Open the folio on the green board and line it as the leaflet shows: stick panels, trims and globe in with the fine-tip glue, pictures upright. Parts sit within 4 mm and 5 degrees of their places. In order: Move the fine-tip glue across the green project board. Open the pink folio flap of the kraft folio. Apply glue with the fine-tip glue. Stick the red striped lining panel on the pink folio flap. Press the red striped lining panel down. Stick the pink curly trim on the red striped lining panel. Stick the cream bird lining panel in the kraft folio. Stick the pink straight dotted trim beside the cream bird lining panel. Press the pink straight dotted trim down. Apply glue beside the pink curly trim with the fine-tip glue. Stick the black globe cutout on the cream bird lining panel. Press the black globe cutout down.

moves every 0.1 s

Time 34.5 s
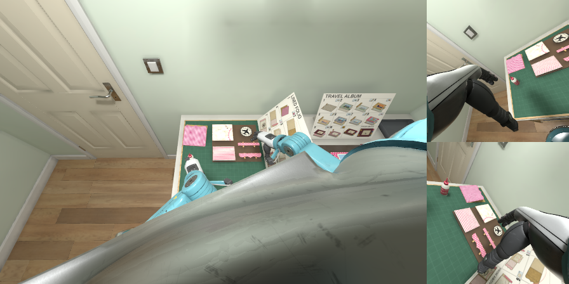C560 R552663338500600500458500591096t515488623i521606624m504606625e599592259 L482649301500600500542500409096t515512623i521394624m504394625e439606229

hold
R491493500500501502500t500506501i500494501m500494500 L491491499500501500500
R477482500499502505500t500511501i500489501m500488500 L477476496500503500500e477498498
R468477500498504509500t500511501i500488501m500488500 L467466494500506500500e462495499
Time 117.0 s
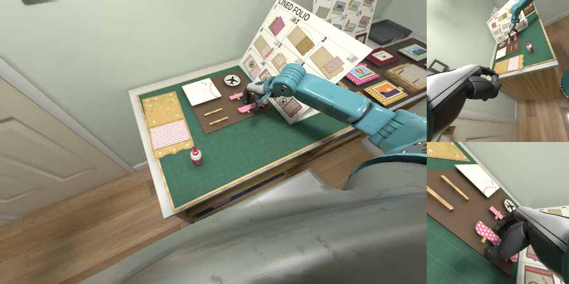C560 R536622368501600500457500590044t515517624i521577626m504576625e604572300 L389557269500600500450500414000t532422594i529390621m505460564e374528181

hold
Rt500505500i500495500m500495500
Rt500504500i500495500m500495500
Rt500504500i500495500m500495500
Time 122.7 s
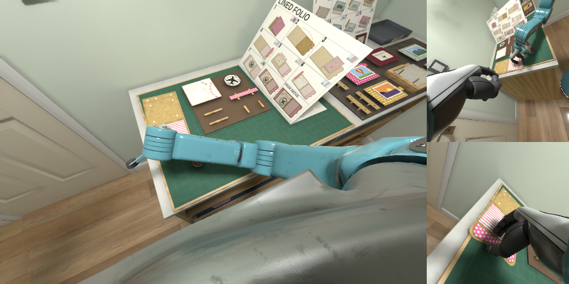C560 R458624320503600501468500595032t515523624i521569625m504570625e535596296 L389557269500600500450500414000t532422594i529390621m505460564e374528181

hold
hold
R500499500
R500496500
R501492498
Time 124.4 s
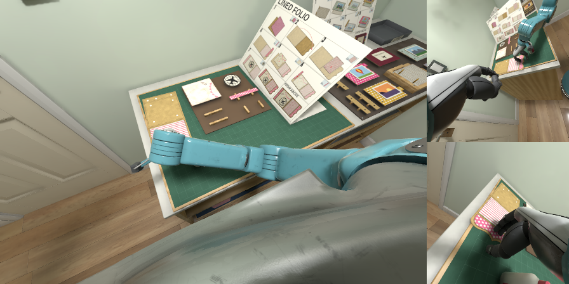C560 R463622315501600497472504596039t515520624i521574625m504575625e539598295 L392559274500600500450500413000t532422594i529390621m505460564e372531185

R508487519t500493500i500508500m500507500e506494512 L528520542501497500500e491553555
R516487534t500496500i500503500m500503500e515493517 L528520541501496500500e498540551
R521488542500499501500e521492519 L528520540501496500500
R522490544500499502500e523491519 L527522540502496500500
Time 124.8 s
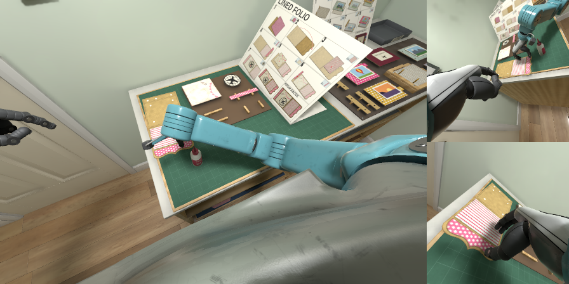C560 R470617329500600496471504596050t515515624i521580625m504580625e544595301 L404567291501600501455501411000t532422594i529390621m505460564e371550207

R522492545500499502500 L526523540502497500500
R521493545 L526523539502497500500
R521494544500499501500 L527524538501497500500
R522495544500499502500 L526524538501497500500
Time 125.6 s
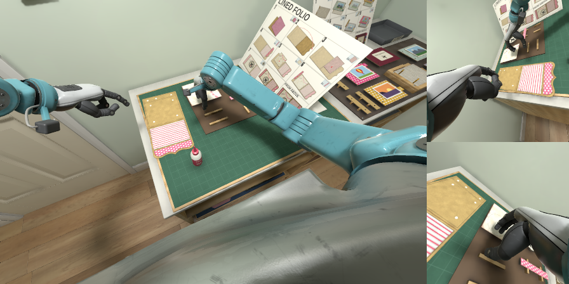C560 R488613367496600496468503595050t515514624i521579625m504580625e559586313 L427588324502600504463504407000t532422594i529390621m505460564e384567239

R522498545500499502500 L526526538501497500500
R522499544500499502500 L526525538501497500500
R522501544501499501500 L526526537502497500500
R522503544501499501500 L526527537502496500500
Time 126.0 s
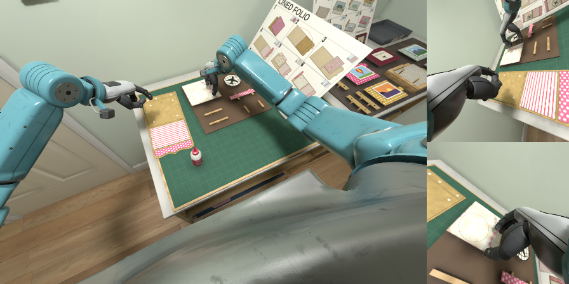C560 R497613386494600496467502594050t515514624i521579625m504580625e562581317 L438598340502600505468506406000t532422594i529390621m505460564e395571252

R522505544501499502500 L526527537502496500500
R520508541 L526527537502497500500
R512506526 L527528536502497500500
R504502509 L527528536502497500500
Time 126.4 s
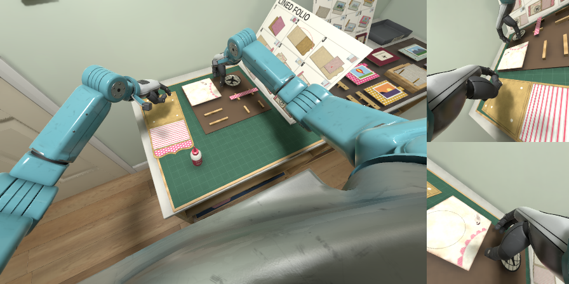C560 R503615400492600496466501594050t515514624i521579625m504580625e560575321 L450610356502600507472507404000t532422594i529390621m505460564e410573263

L527527535501497500500
L526525533501498500500e539488524
L516517521e524489515
hold
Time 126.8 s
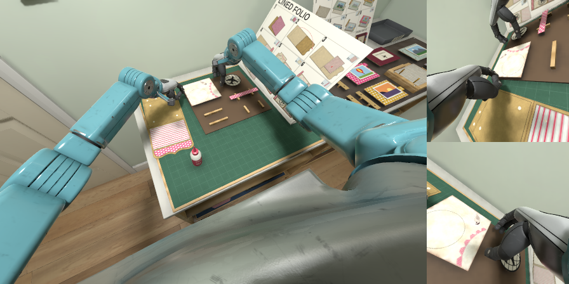C560 R503615400493600496466501594050t515514624i521579625m504580625e560575321 L459618367502600507474507404000t532422594i529390621m505460564e426569272

hold
hold
hold
hold
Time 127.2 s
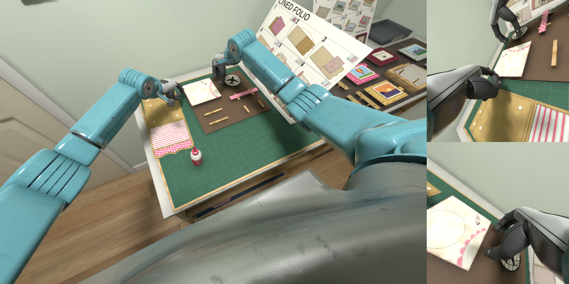C560 R503615400493600496466501594050t515514624i521579625m504580625e560575321 L458618367502600508474508404000t532422594i529390621m505460564e426569272

L499501500
L499501501
hold
hold
hold
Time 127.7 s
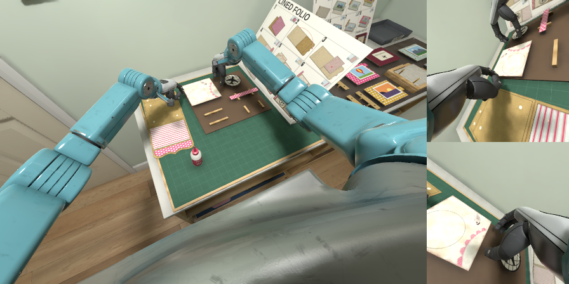C560 R503615400493600496466501594050t515514624i521579625m504580625e560575321 L458618367502600508474508404000t532422594i529390621m505460564e426569273

R501504498 L500502499501500499500
R501508497 L501505499e497501498
R501512498 L501510499e497498500
R500514500 L500513500e499497501
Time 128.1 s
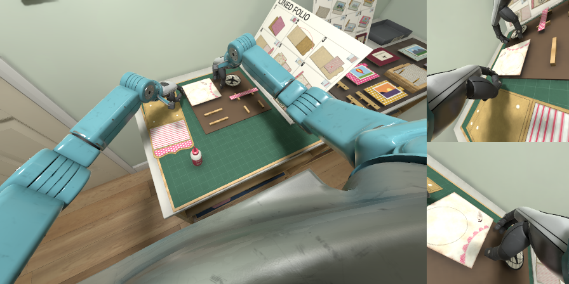C560 R504619399493600496466501594050t515514624i521579625m504580625e560576321 L458621367502600509475509404000t532422594i529390621m505460564e425569272

R500514500 L500513500e500498501
R500511500 L501511500e501499501
R499507499 L501507500e501498501
R498504499 L502504501e502496502
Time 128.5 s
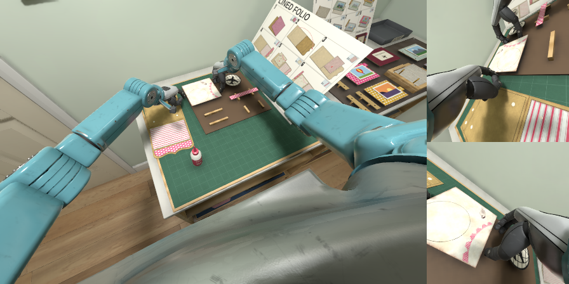C560 R503623399493600496466501594050t515514624i521579625m504579625e559578320 L459625367503600508475509404000t532422594i529390621m505460564e425568273

R497501499 L503501502e502496502
R496501498 L504501502e502496503
R496501498 L503501501e501496502
R497501498 L502500501e501496502
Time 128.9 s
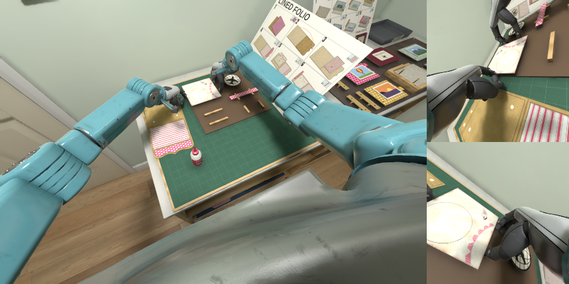C560 R502623398493600497466501594050t515514624i521579625m504579625e559578320 L460625368502600508475509404000t532422594i529390621m505460564e426567274

L502499501e501497501
R499500499 Le500498501
R499497500 L501496500
R499493500 L500493500i501498499
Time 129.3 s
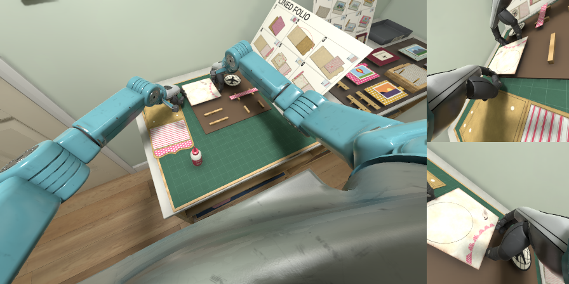C560 R502622398493600496466501594050t514515624i521579625m504579625e559578319 L460624368503600509475509404000t532422594i528392622m505460564e426566275

R499487500 L500488500
R500485500t501499500 L501485500i501497499
R500489500e503494503 L501489500
Rt502499500 Li502497499
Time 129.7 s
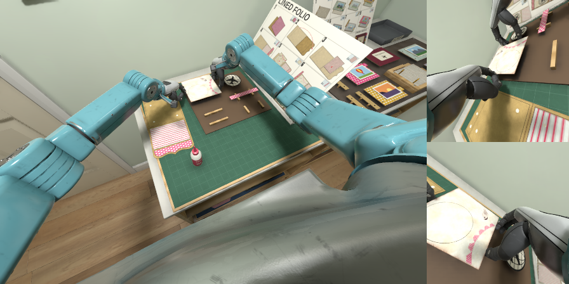C560 R502618398493600496466501594050t514514624i521579625m504579625e560577321 L460620368502600509475509404000t532422594i528391622m505460564e424564275

Ri500500501 Li502497499
Rt502500500
hold
Ri501499500
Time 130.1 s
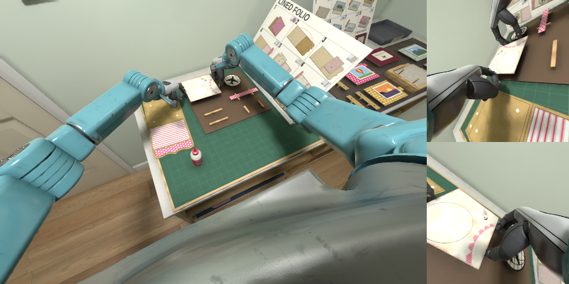C560 R502618398493600496466501594050t515514624i521580626m504579625e560576321 L460620368503600508475509404000t532422594i528390622m505460564e424564275

R496498498 L497498498
R488494492500501500500 L489494493e482498495
R478490486 L478491488500501500500i502497498e470497490
R470488480500502500500i500500499 L470488483500502500500i503497498
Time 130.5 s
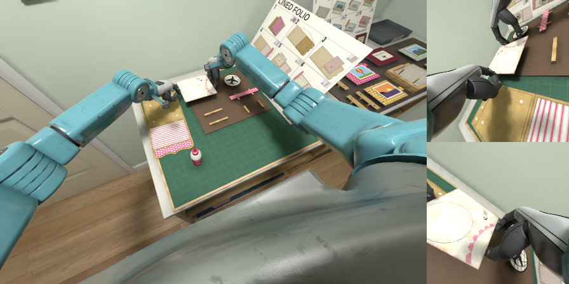C560 R496615394493600496467501594050t515514624i521579626m504579625e558577320 L454617364502600509474509404000t532422594i528391621m505460564e417563273

R465488477 L465488480500503500500
R461490475500502500500 L462490478
R459493475i501500500 L460494477500502500500
R459498474499501500500 L459499476i502498499
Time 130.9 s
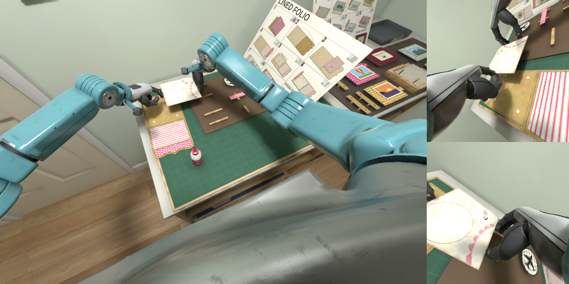C560 R481611384493600497470501595050t515514624i521579625m504579625e550579319 L437613355502600510472510405000t532422594i529390621m505460564e401563263

R460503474499502501500 L460504477499502499500
R462510476 L463510479499503499500i502498500
R467516479500501500500 L468516482i501498500e482501480
R475520483500501500500 L476520486500502500500
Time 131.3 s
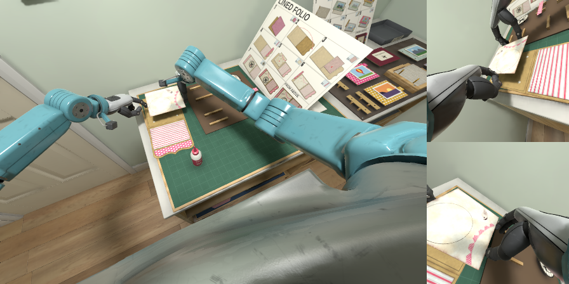C560 R466616375492600496472501596050t515514624i521579625m504579625e540581316 L423618347503600509470509405000t532422594i529391622m505460564e391564253

R484517489t502500500 L485517491i502497499
R492510494 L493510496
Li502496498
Li502496498
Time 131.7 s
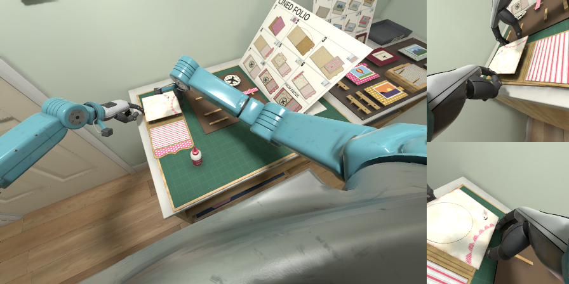C560 R464620372492600496472501596050t515514624i521579625m504579625e537582314 L420622345503600509469509405000t532422594i529390622m505460564e390565250

hold
R499501500 L501501500
R499505499 L502505499
R499508498i500500501 L502508499
R499509499 L502509499
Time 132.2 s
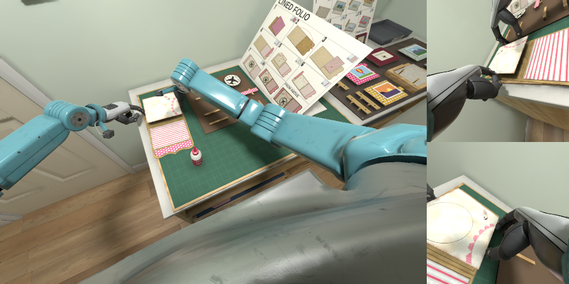C560 R464622372492600496472502596050t515514624i521579626m504579625e537583313 L420624345503600509469509405000t532422594i529390621m505460564e390566250

R499507500 L502507500
R499505499 L501506500
R499504499 L501504500
R500502500e502498502 L499502499
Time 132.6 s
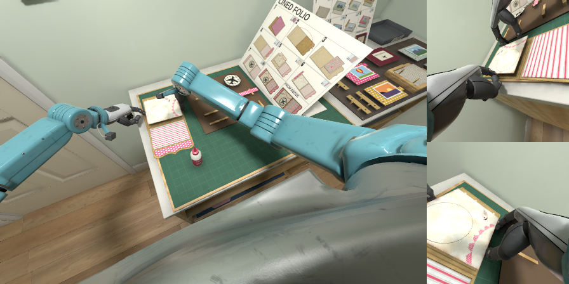C560 R464624372492600496472502596050t515514624i521579626m504579625e537584313 L420626345503600509469509405000t532422594i529390621m505460564e391567250

R502500501i500500499 L498500499
R504500502 L497500499
R504500502 L496501499i501499499
R503500501 L496501499i499501500
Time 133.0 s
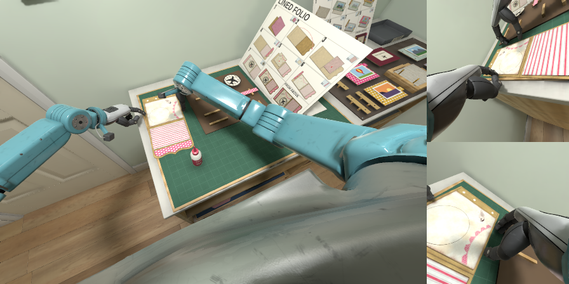C560 R465624373492600496472501596050t517514624i521579625m504579625e538583313 L418626344503600509469509406000t532422594i531387620m505460564e390567249

R501498500t499500500 L496497499i498503501
R499494499 L494490497
R492491495500499499500 L491480492
R478494485500496497500t499500500 L490469483499501500500
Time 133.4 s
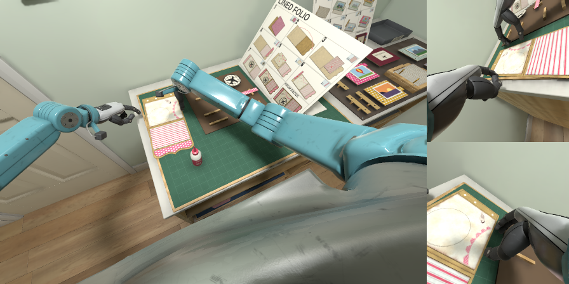C560 R463621371493600496471502596050t516514624i521579625m504579625e538583314 L416620342503600509468509406000t532422594i529390621m505460564e388565247

R467498478501494495500 L490463473
R463500475501493494500 L489462467499502501500
R467501478500494495500 L489465463498504501500
R477505484500496497500 L488468460498504500500
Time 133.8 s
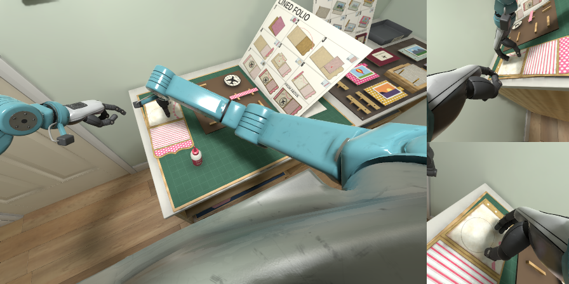C560 R449622362501600496463504593050t515514624i521579625m504579625e526580311 L411605327502600507465508407000t532422594i529390621m505460564e378558236

R487506491 L487471458498504500500e481478463
R495505496500499500500 L487475456498504500500
R499503499 L487477455498504500500
R501503500 L487480454498504500500
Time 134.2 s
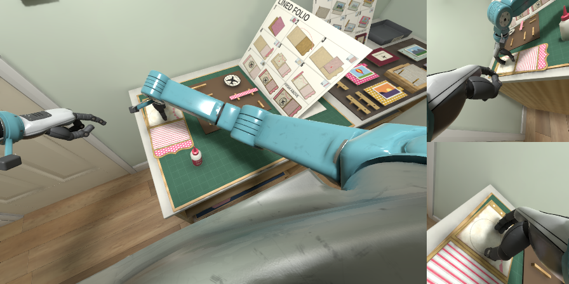C560 R447624360501600496462504592050t515514624i521579625m504579625e523580310 L406594309502600506460506409000t532422594i529390621m505460564e371550219

L488483461498503500500
R501502500 L493491478498502500500
hold
R500502501 L500501500
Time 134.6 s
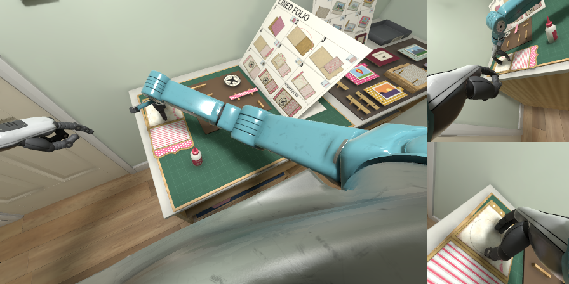C560 R447624360501600497461503592050t515514624i521579625m504579625e523580310 L403591301502600504458505410000t532422594i529390621m505460564e370545209

hold
hold
R501496500t500504500i500496500m500496500
R503490501t500505500
R517482506i500495500m500495500
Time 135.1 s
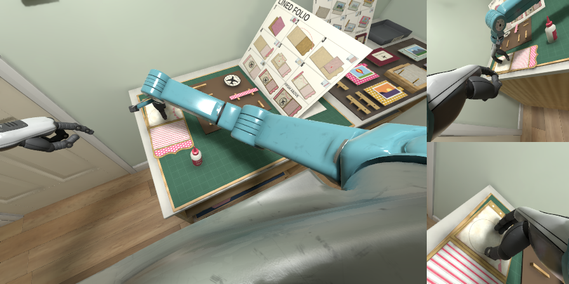C560 R447622360501600497462504592044t515517624i521576625m504576625e524580310 L403591301502600504458504410000t532422594i529390621m505460564e370545209

R533478510t500504500i500496500m500496500
R542481513500499500500t500501500i500500501m500500501e538504514
R544485514i500501500m500501500
R546489514500499500500i500501500m499500500
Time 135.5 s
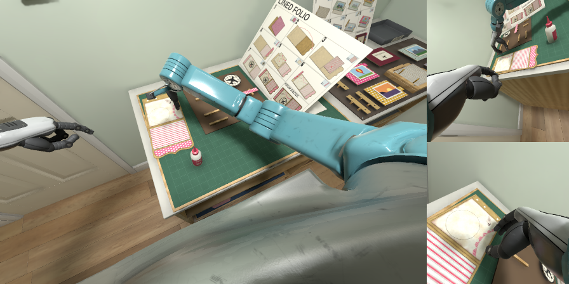C560 R463614365501600497461503592039t515520624i521574626m504574626e538581315 L403591301502600504458504410000t532422594i529390621m505460564e370545209

R546490514500499500500t500501500i500498500m500499500
R547493515
R547495515500499500500t500502500m500498500
R547496515501499500500m500499500
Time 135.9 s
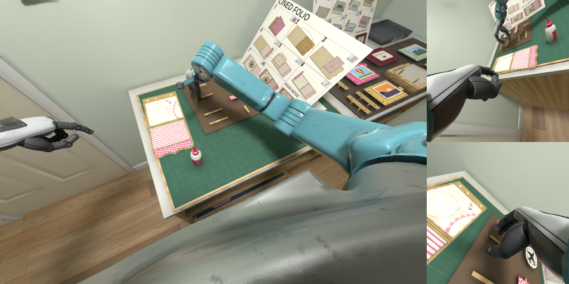C560 R483611371500600498459502591037t515520624i521572626m504573625e555582316 L403591301502600504458504410000t532422594i529390621m505460564e370545209

R546497515
R547500515m500499500
R547501515500499500500e537492497
R547502515
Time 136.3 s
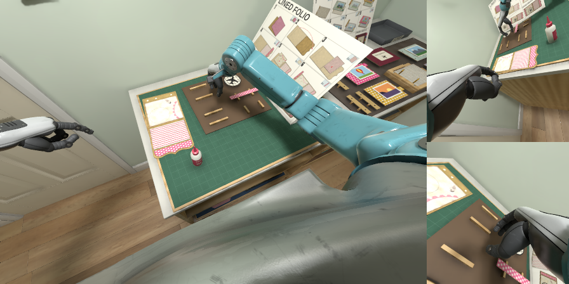C560 R503610378500600499458501591036t515521624i521572626m504572625e570580315 L403591301502600504458504410000t532422594i529390621m505460564e370545209

R547503515501499500500
R546505514
R545506514
R540508513500499500500
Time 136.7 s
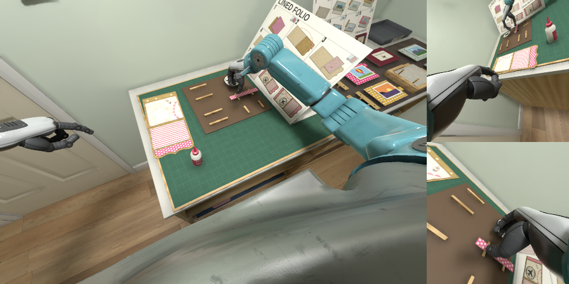C560 R522612384500600500458501591035t515521624i521572626m504572625e584577312 L403591301502600504458504410000t532422594i529390621m505460564e370545209

R533508510
R519505505
hold
R500500501 L500500500
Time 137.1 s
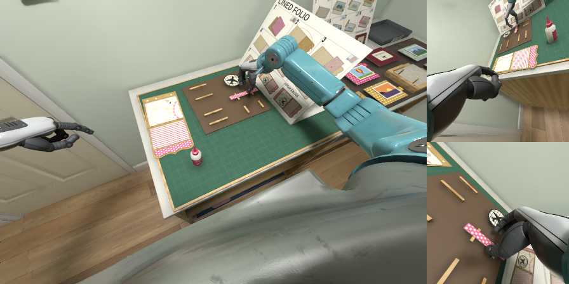C560 R531614387500600499457500590035t515521624i521572626m504572625e589576311 L403591301502600504458504410000t532422594i529390621m505460564e370545209

hold
R500502500
R500509498
R500516498
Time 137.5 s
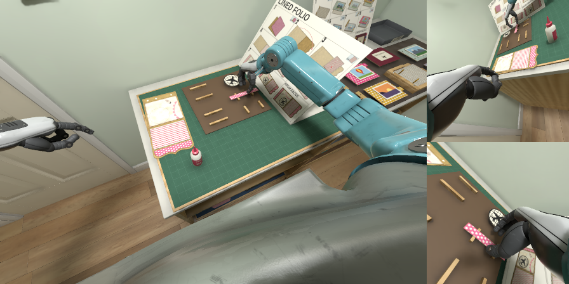C560 R531616387500600500457500590035t515521624i521572626m504572625e589576310 L403591301502600504458504410000t532422594i529390621m505460564e370545209

R500516499
R500511499
R500508499
R500507500
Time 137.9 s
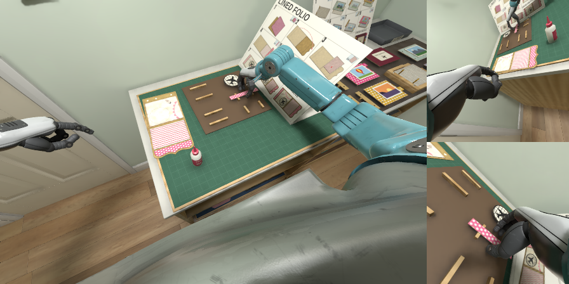C560 R531621386500600499457501590035t515521624i521572626m504572625e588578309 L403591301502600504458504410000t532422594i529390621m505460564e370545209

R500505500
hold
hold
Rt500503500i500496500m500497500
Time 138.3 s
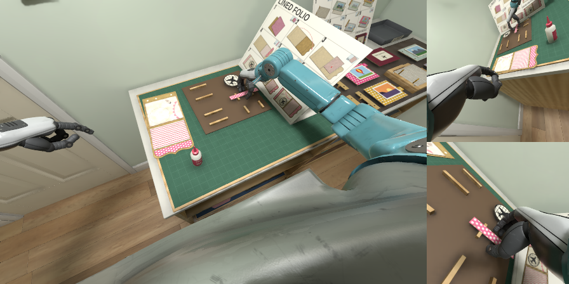C560 R531622386500600499457501590035t515521624i521572626m504572625e588578309 L403591301502600504458504410000t532422594i529390621m505460564e370545209

Rt500505500i500494500m500495500
Ri500494500m500495500
Rt500504500i500494500m500495500
Rt500504500i500494500m500495500
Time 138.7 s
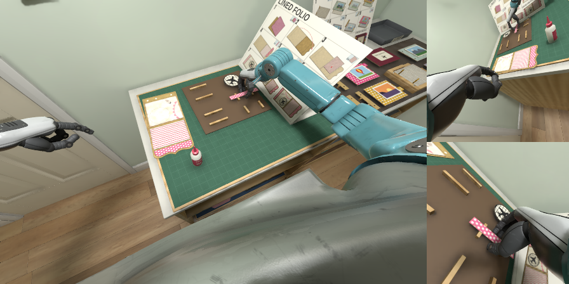C560 R531622386500600499457501590023t516526624i521565626m504565625e588578309 L403591301502600504458504410000t532422594i529390621m505460564e370545209

Rt499504500i500494500m500495500
Rt499504500i500494500m500495500
Rt500502500i500494500m500495500
Ri500498499m500499499
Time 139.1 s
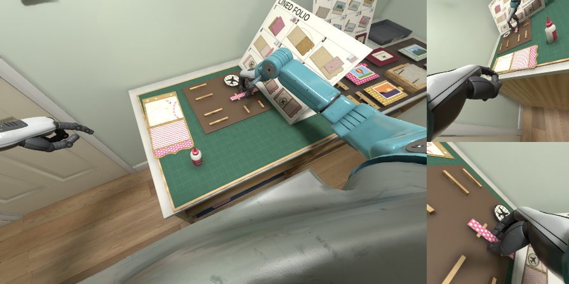C560 R531622386500600500457500590017t515528625i521560626m504561626e588578309 L403591301502600504458504410000t532422594i529390621m505460564e370545209

Rm500500499
hold
hold
hold
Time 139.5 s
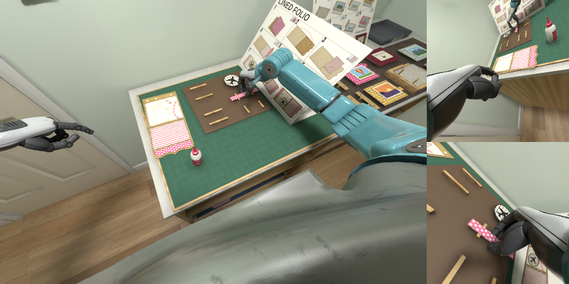C560 R531622386500600499457501590018t515528625i521560625m504561625e588578309 L403591301502600504458504410000t532422594i529390621m505460564e370545209

R500496500
R500492500
R500487501
R500484501
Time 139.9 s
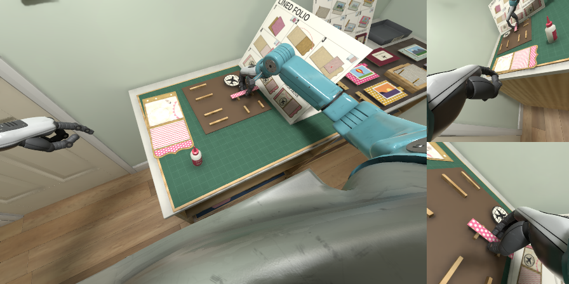C560 R532618387500600500457500590018t515528625i521560625m504561625e588577309 L403591301502600504458504410000t532422594i529390621m505460564e370545209

R500489500
hold
R500500500
R500500500
R497499501500501500500
R483494505500505499500
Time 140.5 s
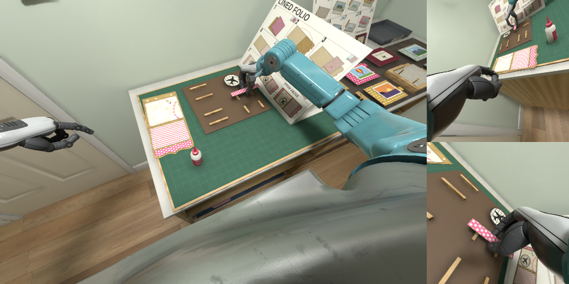C560 R531616387500600500457500590018t515528625i521560625m504561625e588576310 L403591301502600504458504410000t532422594i529390621m505460564e370545209

R467490509500508499500
R455491512501511498500
R451494513501513498500
R450496513501513498500
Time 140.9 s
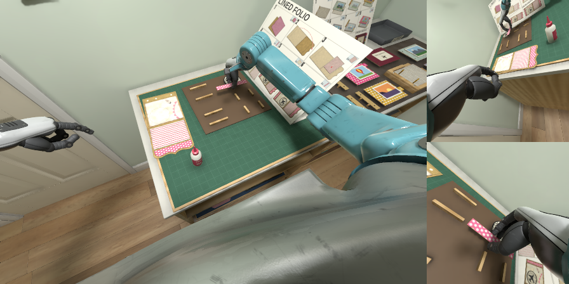C560 R514613391502600500471501596018t515528625i521560625m504561625e571578317 L403591301502600504458504410000t532422594i529390621m505460564e370545209

R451498513501513498500
R451499513501513498500
R453500513501513498500
R460500511501511498500
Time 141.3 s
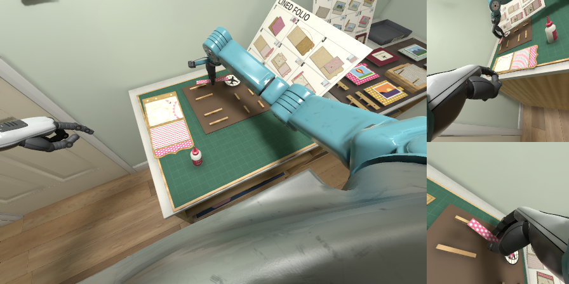C560 R494612397505600499490501600018t515528625i521560625m504561625e546574322 L403591301502600504458504410000t532422594i529390621m505460564e370545209

R469500509501509499500
R482500505
hold
R500500500500500500500
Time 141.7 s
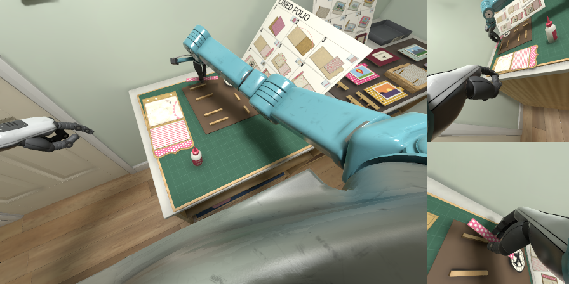C560 R485612399506600499498501600018t515528625i521560625m504561625e535569323 L403591301502600504458504410000t532422594i529390621m505460564e370545209

hold
hold
B500500501
B500500510
